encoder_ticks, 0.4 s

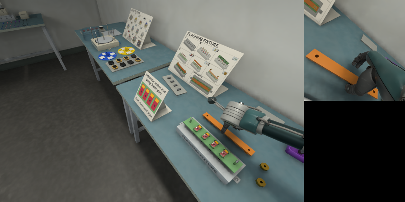R joints 85 35 -107 96 44 -77 104, 611 -131 47, 3 -1 -100, 87 -50 3, 56, tips 15 11 125, 24 82 126, 6 82 126, -10 40 66, -22 39 59. Torso joints 675. Base. Camera 127 33 598, 63 31 -71, 44 -90 0
3019,2450,835,3142,2546,1175,3228,56,15,11,125,24,82,126,6,82,126,-10,40,66,-22,39,59,675,0,0,2048

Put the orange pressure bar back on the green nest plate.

2993,2444,830,3127,2523,1188,3241,46,15,15,125,24,77,126,6,77,126,-10,40,66,-21,39,59,675,0,0,2048
